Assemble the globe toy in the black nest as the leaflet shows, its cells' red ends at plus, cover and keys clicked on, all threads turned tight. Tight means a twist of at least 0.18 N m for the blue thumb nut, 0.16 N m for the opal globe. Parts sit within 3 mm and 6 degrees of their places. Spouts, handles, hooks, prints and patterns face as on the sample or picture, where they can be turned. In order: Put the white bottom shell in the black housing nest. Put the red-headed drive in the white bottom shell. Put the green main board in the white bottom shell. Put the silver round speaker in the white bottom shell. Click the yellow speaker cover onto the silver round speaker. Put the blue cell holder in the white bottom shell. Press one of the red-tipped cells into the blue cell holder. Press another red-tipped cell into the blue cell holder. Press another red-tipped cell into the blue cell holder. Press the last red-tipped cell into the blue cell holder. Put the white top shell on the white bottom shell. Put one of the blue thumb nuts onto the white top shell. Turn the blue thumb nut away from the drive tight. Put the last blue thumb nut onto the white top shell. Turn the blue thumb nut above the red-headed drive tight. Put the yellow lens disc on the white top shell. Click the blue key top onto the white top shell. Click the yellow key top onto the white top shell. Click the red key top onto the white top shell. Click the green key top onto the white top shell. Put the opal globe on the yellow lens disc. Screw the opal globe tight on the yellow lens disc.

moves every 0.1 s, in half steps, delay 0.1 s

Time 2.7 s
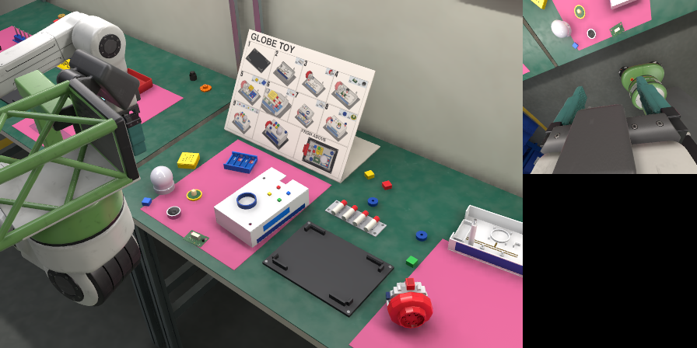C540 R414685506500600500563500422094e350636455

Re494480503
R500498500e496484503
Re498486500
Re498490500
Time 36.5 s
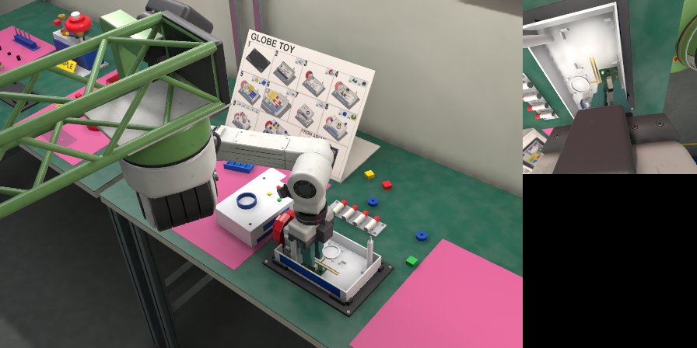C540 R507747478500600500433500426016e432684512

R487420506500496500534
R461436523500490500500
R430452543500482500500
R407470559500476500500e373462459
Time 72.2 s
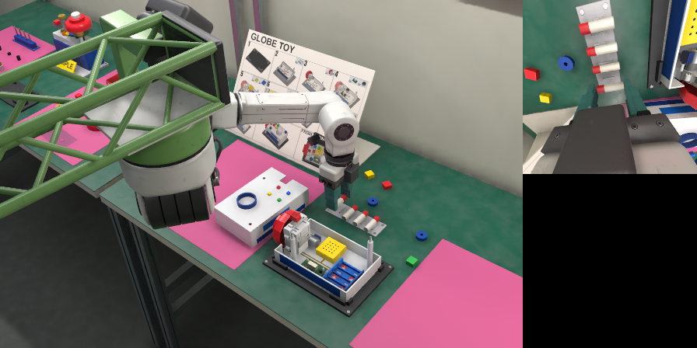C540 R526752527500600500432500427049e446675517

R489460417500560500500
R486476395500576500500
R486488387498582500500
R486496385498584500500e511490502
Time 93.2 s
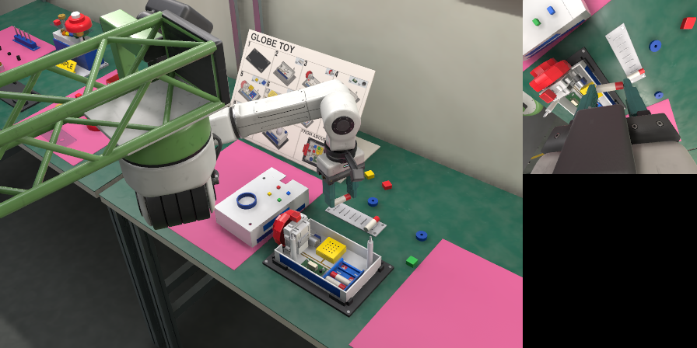C540 R522736506500600501594500533049e438686513

R470498412498588502500e487486504
R495504403498588502500e520490509
R515510400498586500500e548496510
R532522403498580500500e570502508
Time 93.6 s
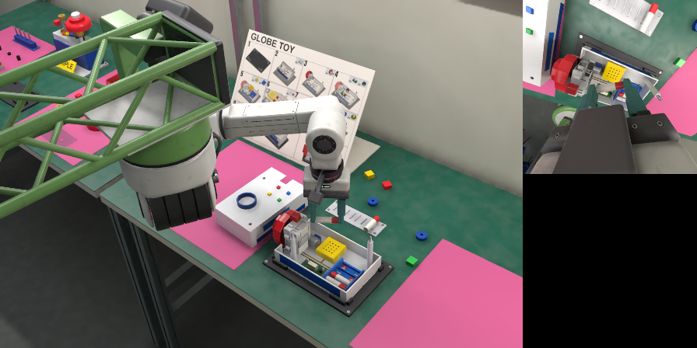C540 R517736487500600501596501471049e441684514

R540534414500568500500
R532546442500544500500
R517554471500522500500
R506558491
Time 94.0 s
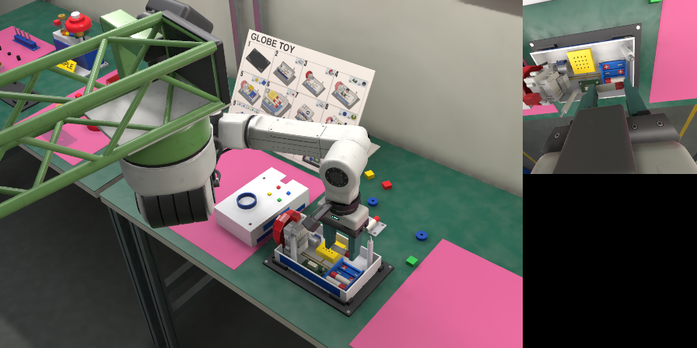C540 R524744472499600501576501435049e453687514

R501552496
R500532500
hold
hold
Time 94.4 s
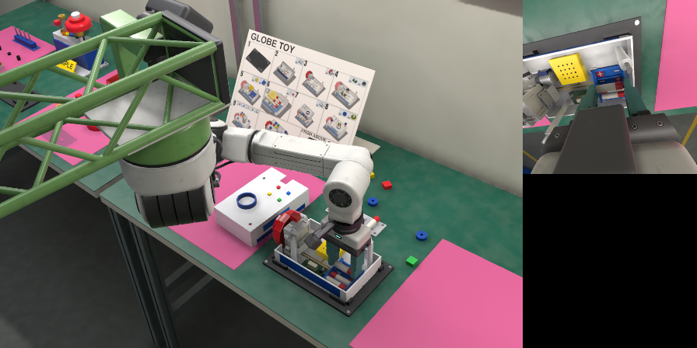C540 R524753471500600501574501433049e452691512

hold
hold
R498500500
hold
hold
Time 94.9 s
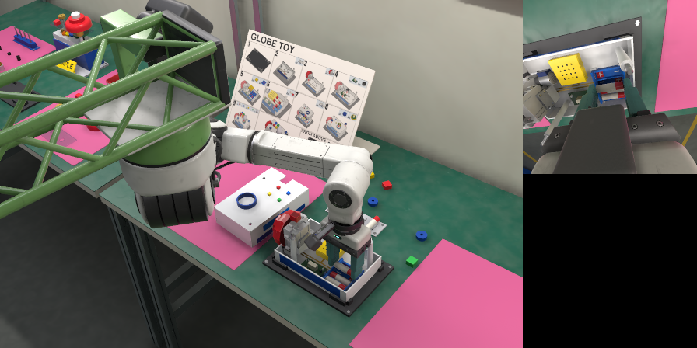C540 R524753472500600501575501433049e452691512

hold
R500508500498500500500
R500516500
R500512500
R500504500
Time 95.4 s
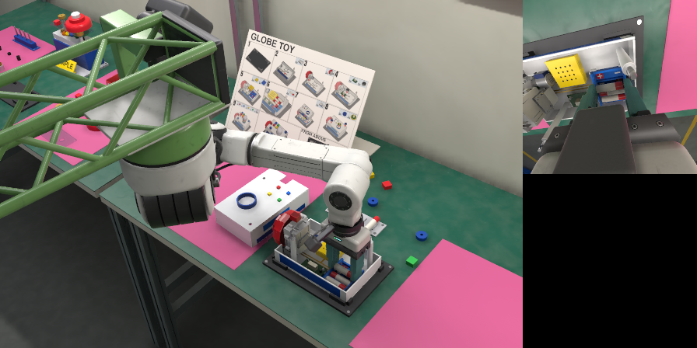C540 R524755472499600500575500433049e452692511

hold
hold
R500502500500500498510
R500502500500500498506
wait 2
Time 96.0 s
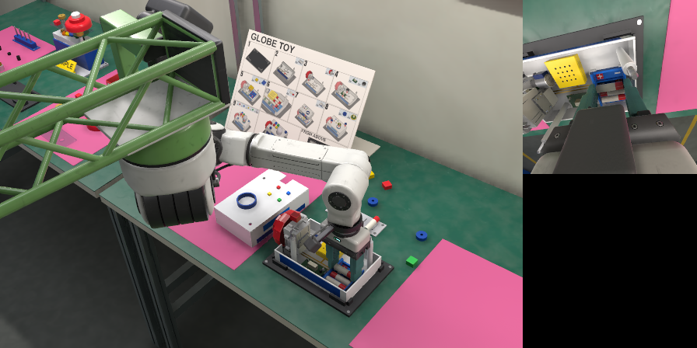C540 R524755472500600500575500433049e451692511

hold
hold
hold
hold
R500490500
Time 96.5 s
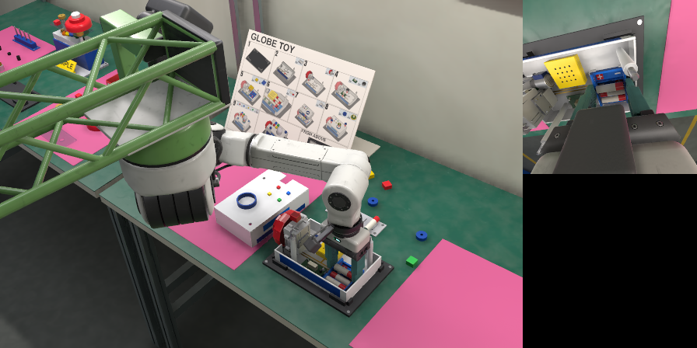C540 R524756472500600500575500433055e451693511

R500482500500500500477e507486507
R500484500
hold
hold
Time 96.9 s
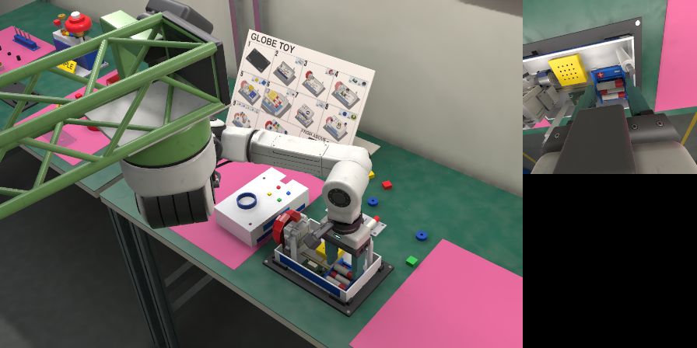C540 R524753472500600500575500433054e452691512

hold
hold
hold
hold
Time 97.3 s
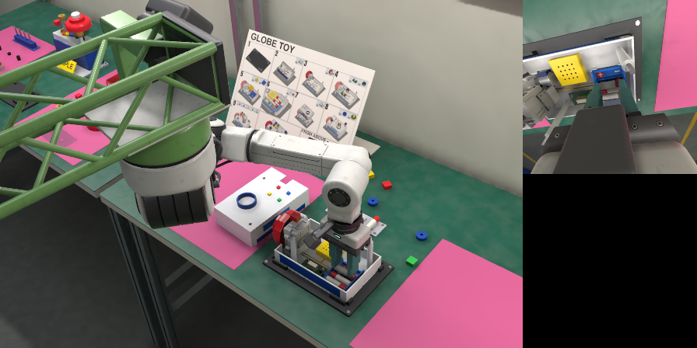C540 R524753472500600500575500433032e452691512

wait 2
R500512500
R500524500
R500528500
R500528500
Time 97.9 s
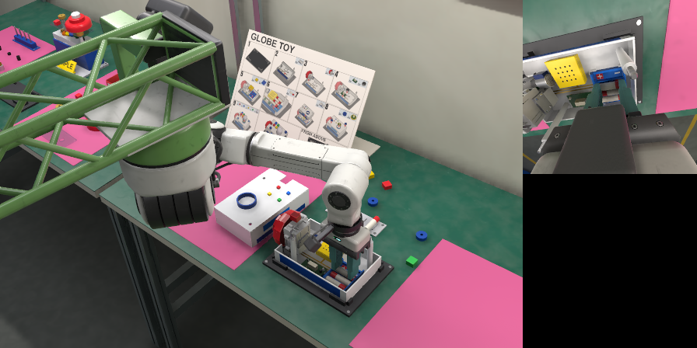C540 R524756472500600499575499433032e452692512

R500522500
hold
hold
R498500500500500500500
R498480500
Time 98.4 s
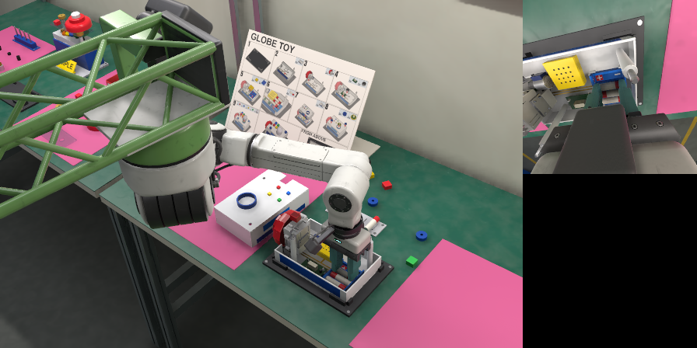C540 R524756472500600500575500433032e452692511

R499454504500506500500
R500440510500516500530
R499448529500544500500
R498462547500572500500e484434525
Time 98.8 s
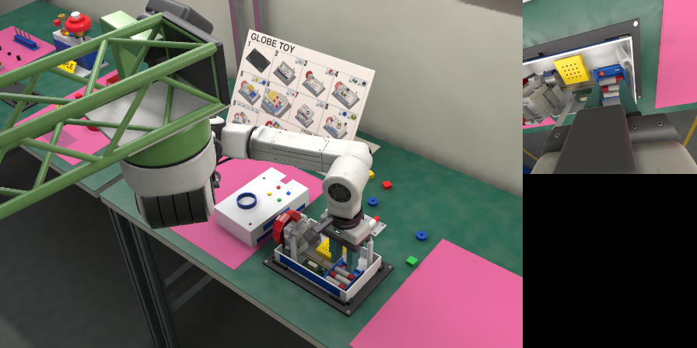C540 R524749473500600500571500430032e452689513

R501474563500592500500e482430524
R506482570500600500500e485436519
R513488575500602500500e492448514
R524492579500602500500e502458510
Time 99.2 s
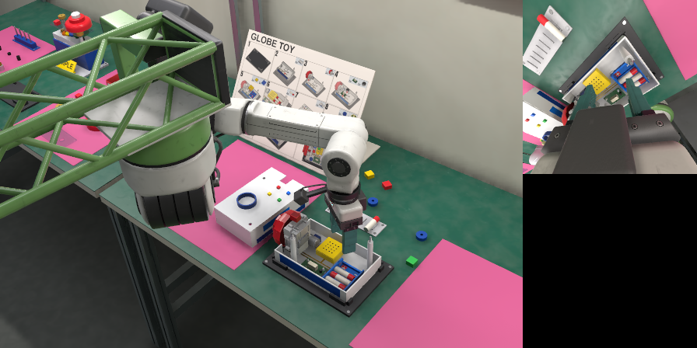C540 R525742487500600500510500400062e449673518

R544504588500600500500e524468508
R565516594500592500500e545486504
R571534581500568500500e557508498
R565548560500542498500e560520494
